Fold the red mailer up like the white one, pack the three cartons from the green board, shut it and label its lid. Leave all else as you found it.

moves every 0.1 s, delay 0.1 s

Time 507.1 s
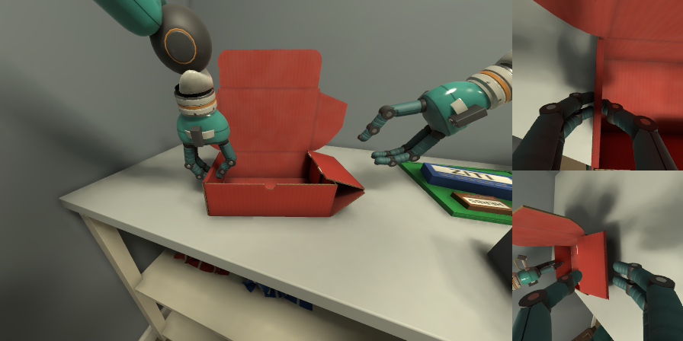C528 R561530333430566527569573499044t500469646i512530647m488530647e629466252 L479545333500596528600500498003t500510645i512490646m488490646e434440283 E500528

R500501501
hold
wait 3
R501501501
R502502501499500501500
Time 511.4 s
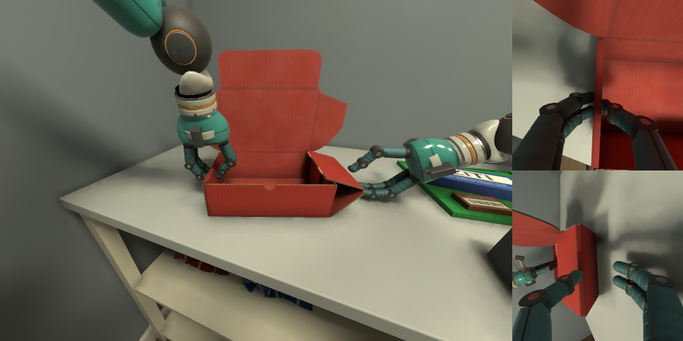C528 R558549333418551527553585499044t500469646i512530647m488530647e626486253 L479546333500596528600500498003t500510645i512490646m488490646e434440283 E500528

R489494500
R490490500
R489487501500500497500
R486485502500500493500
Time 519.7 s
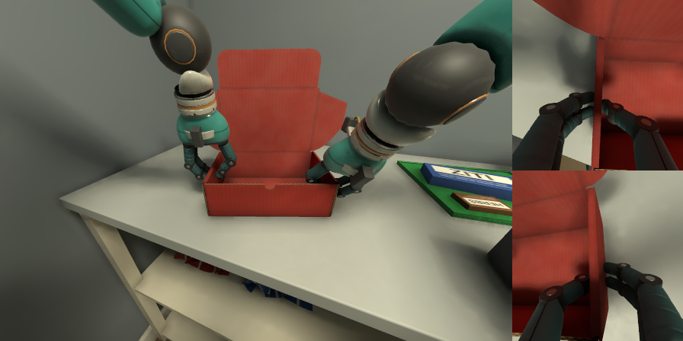C528 R538551327489584553599514499005t500494643i512515645m488517645e594449279 L479545332500596527600500498006t500512645i512489646m488489646e434440283 E500528

Rt500516492i500488496m500489497e506506499 L500496500t500502500i500496500m500496500
Rt500517491i500487495m500488496 L500485500t500508500i500491500m500491500
L500475500t500511500i500490501m500490501
Rt500518490i500485494m500486495 L501471500t500511499i500492500
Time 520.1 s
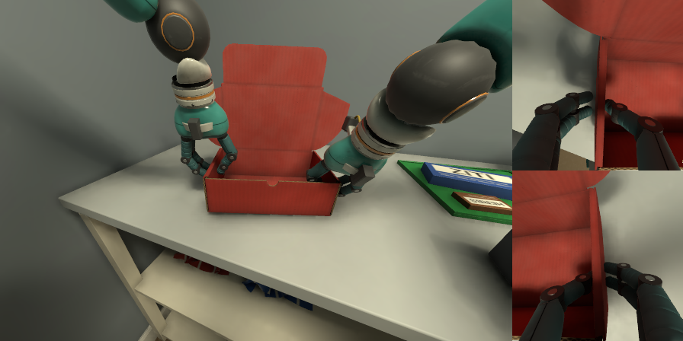C528 R538551328489584553599514498004t500495643i512515645m488517645e595450279 L479541332500596527600500498017t500518645i512484646m488484646e433438282 E500528

R499502499500500500500t500519490i500484494 L510475502500500497500t500506500
Rt500520488m500485494 L525483506502499492500t500501500i500498500
R499502500t500519489 L536493509503499488500
L542499510503499486500e511508505
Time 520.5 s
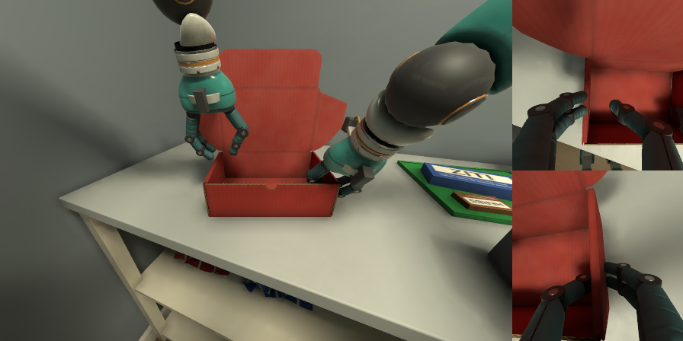C528 R538551327489584553599514498004t500495643i512515645m488517645e595450279 L488531334510595530599490499030t500525645i512477646m488478647e432434281 E500528

L543501510503499486500
Rt500522486i500481492m500482493 L544501509504499486500
R500502500t500523485i500480491m500481492 L544502508504499487500
Rt500522486i500481492m500482493 L544504506502500489500
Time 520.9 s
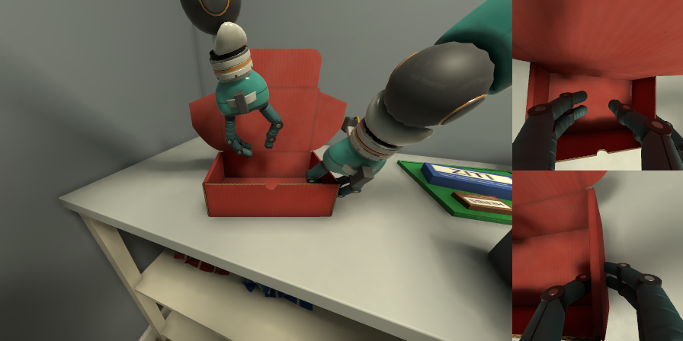C528 R537551328489584553599514498003t500495643i512515645m488517645e595450279 L508531339528589535596470499030t500524645i512477647m488478647e439439283 E500528

Rt500519488i500484493m500485494 L545506504501500490500
Rt500522486i500481492m500482493 L544507503501499491500
Rt500525484i500479491m500480492 L539506503501500492500
Rt500526482i500477489m500478490 L530506502501500494500
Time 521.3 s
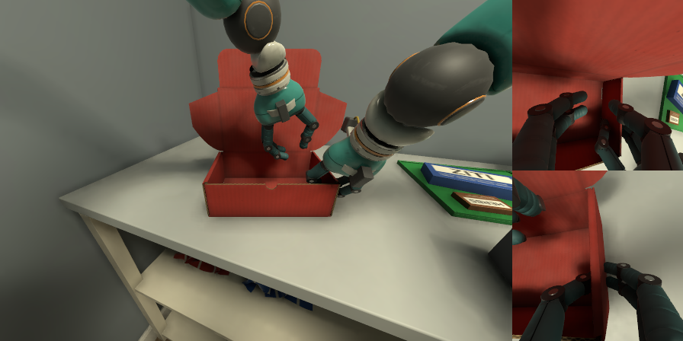C528 R537551328489584553599514498003t500495643i512515645m488517645e595450279 L526533340539585536591458499030t500524645i512477647m488478647e448446286 E500528

Rt500527481 L519505502501500496500
Ri500476489m500477490 L509503501
L502503500
L500503500
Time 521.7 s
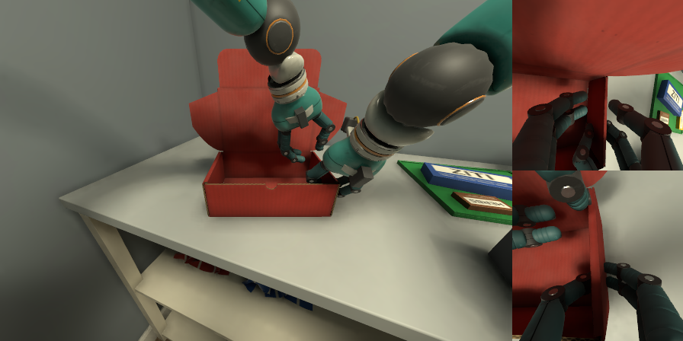C528 R537551328489584553599513498003t500496643i512515645m488517645e595450279 L532535340542583537589455499030t500524645i512477647m488478647e451449286 E500528

L500503500
L501504500
L501505500
L501505500
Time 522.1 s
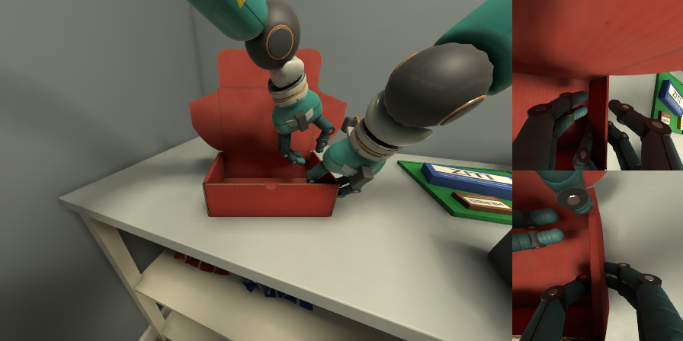C528 R537551328489584553599513498003t500496643i512515645m488517645e595450279 L532536340542583537589455499030t500524645i512477647m488478647e452450286 E500528

L501504501
hold
hold
hold
L501504500
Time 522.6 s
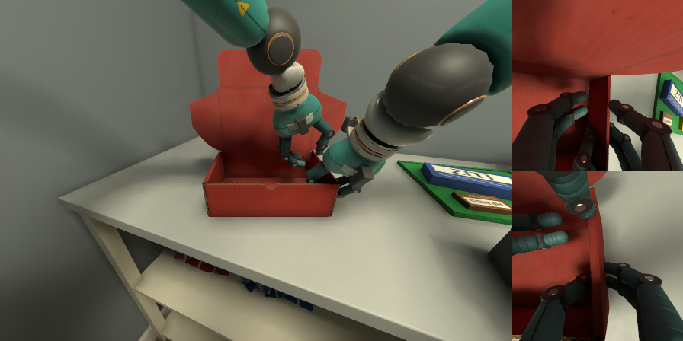C528 R537551328489584553599513498003t500496643i512515645m488517645e595450279 L532537341542583537589455499030t500524645i512477647m488478647e453451286 E500528

L501508500
L500509500e505502499
L500508500e505501499
Le502502500
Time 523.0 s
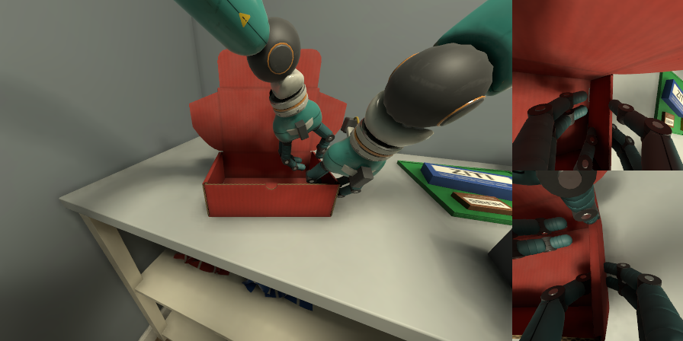C528 R537552328489584553599513498003t500496643i512515645m488517645e595450279 L533540341543583537589455499030t500525645i512477647m488478647e454452286 E500528

hold
Lt500499501
Lt500498501
Rt500525483i500479490m500480492
Rt500521488i500483493m500484494 Lt500497501
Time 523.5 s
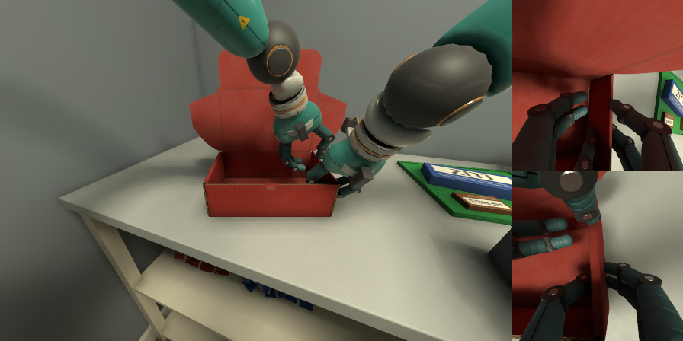C528 R538551328490584553599513498003t500496643i512515645m488517645e595450280 L533540341543582537589454499030t500525646i512477647m488478647e454452286 E500528

Rt500517490i500485494m500487495
Rt500515492i500487496m500489497
Rt500514493i500488496m500490497 L499506500
Rt500513493i500489496m500491497 Lt500498500
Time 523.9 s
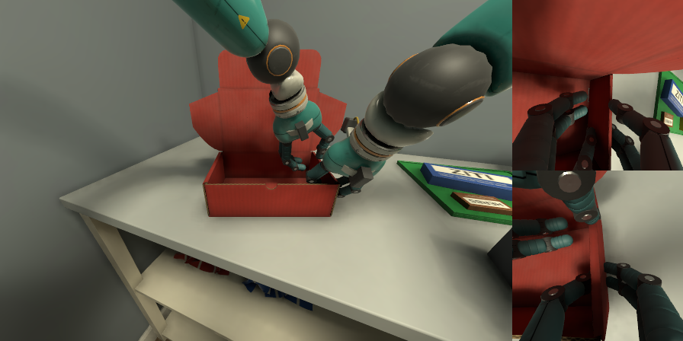C528 R538551328489584553599513498004t500495644i512515645m488517645e595450280 L533540341543582537589454499030t500524646i512477647m488478647e454452286 E500528

Rt500512494i500490496m500491497
Rm500492498 Lt500497499
Rt500511495i500491497m500493498 L499507500
L499509500
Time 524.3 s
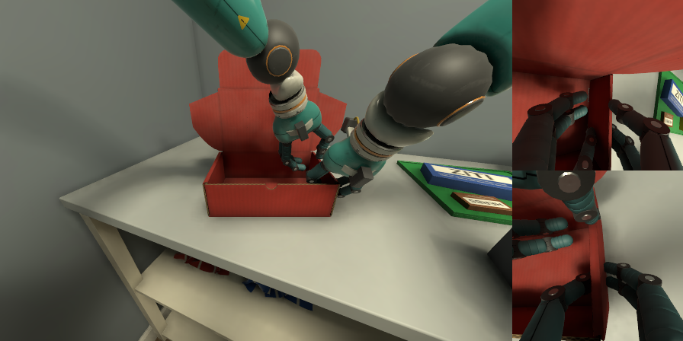C528 R538551328489584553599514498004t500495644i512515645m488518645e595450280 L533540341543582537589454499029t500524646i512477647m488478647e454452286 E500528

Rt500510495 L499510500
L499512500
L498513499
Ri500492497
